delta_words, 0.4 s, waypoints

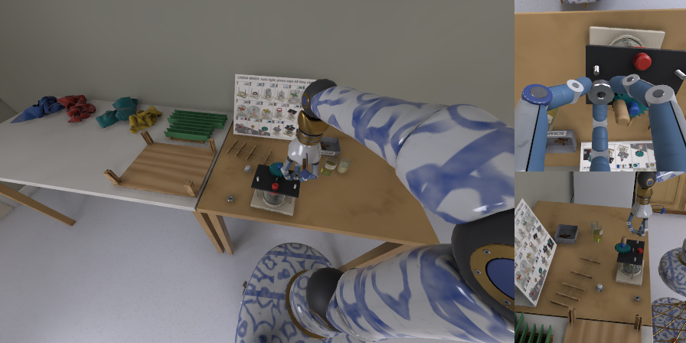R 126 428 338, -1 100 1, -76 -1 65, 22, tips 0 -19 146, 17 10 147, -17 9 146. Base. Camera 624, 0 77 64, 100 0 0

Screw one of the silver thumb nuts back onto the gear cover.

R right 6 down 4 near 3 tipaway 0 close 15t500510495i485491492m514495493 B500500500
